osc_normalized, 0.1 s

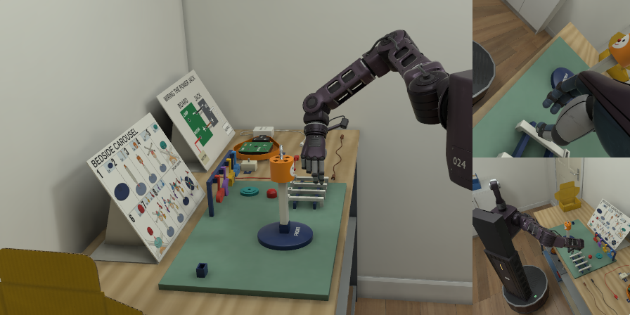R 148 -494 102, 1 1 -100, 64 76 1, 20, tips 13 23 103, 20 56 105, 5 57 105, -8 33 55, -18 33 50. Base. Camera 1028 799 730, -41 -85 -34, -88 46 -7

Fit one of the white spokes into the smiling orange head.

[0.001, -0.002, -0.010, 0.006, 0.004, -0.009, 0.35, 0.000, 0.000, 0.000, 0.000, 0.000, 0.000, 0.000, 0.000, 0.000, 0.000, 0.000, 0.000, 0.000, 0.000, 0.000, 0.000, 0.000, 0.000]
